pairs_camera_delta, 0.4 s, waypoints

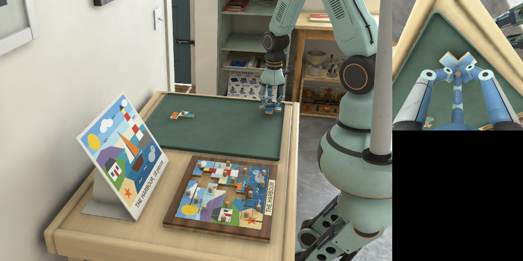R 290 -105 1609, 1 88 48, -2 48 -88, 7, tips 0 -11 146, 10 6 146, -10 6 146. Base. Camera 729, -1 -88 -48

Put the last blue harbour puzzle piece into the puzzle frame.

position x=-28 y=-3 z=-57 rotation rx=+1.0 ry=+7.7 rz=+4.5 grip=-7 thumb thumb_x=+0 thumb_y=+7 thumb_z=-4 index index_x=-10 index_y=-5 index_z=-6 middle middle_x=+10 middle_y=-6 middle_z=-6 | base forward=+0 left=+0 turn_left=+0.0
